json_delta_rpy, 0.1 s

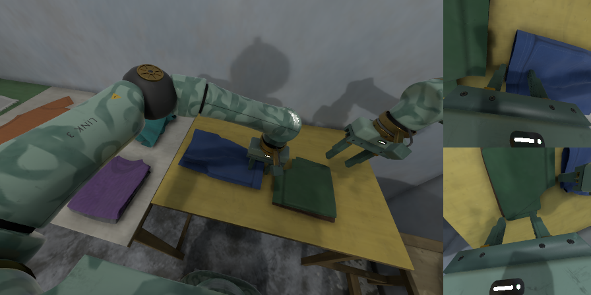R 515 -257 895, 0 26 -97, 9 96 26, 51. L 494 -45 801, 0 9 -100, 6 99 9, 46. Base. Camera 186 16 1264, 62 14 -77, 21 -98 0

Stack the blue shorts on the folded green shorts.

{"left": {"position": {"x": -0.2, "y": -0.2, "z": -1.3}}}
